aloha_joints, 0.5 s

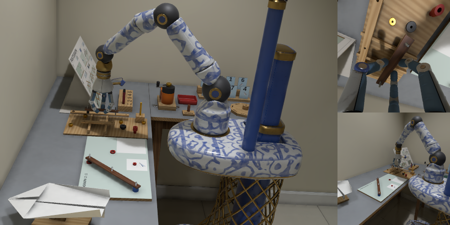R joints 14 36 -11 99 9 46 -115, 505 -186 93, 0 -1 -100, 8 100 -1, 26, tips 0 -22 147, 17 11 146, -18 11 146. Torso joints 531. Base. Camera 421 1538 862, -11 -91 -40, -99 7 10
[0.251, 0.622, -0.190, 1.732, 0.149, 0.796, -1.999, 0.19, 0.000, -0.022, 0.147, 0.017, 0.011, 0.146, -0.018, 0.011, 0.146, 0.531, 0.000, 0.000, 0.000]

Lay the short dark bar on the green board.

[-0.064, 0.462, -0.266, 2.029, 0.172, 0.673, -1.508, 0.16, 0.000, -0.019, 0.146, 0.016, 0.009, 0.145, -0.018, 0.009, 0.146, 0.531, 0.000, 0.000, 0.000]
